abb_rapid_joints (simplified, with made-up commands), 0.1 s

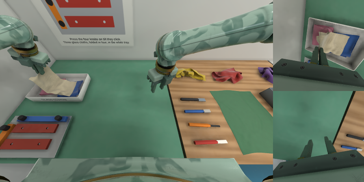R joints 123 28 -116 114 125 -81 78, 435 -103 931, 0 1 -100, 42 -91 -1, 40. L joints 104 64 -94 88 113 -122 64, 525 502 958, 0 38 -92, -1 -92 -38, 5. Torso joints 264. Base. Head 0 55. Camera 169 0 1288, 57 0 -82, 0 -100 0
T_ROB_R: MoveAbsJ [122.6,28.1,-116.0,114.4,125.4,-80.9,77.6], v10, fine, tool0;
T_ROB_R: g_MoveTo 40.0;
T_ROB_L: MoveAbsJ [104.3,64.1,-93.7,87.7,112.9,-122.2,63.7], v10, fine, tool0;
T_ROB_L: g_MoveTo 4.8;
Set_torso [264.5];
Set_base [0.0,0.0,0.0];
Set_head [-0.1,55.0];

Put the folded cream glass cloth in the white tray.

T_ROB_L: MoveAbsJ [102.7,64.5,-93.6,88.0,110.0,-119.9,63.0], v100, fine, tool0;
T_ROB_L: g_MoveTo 6.1;
Set_base [0.2,0.0,0.0];
Set_head [-0.2,55.1];
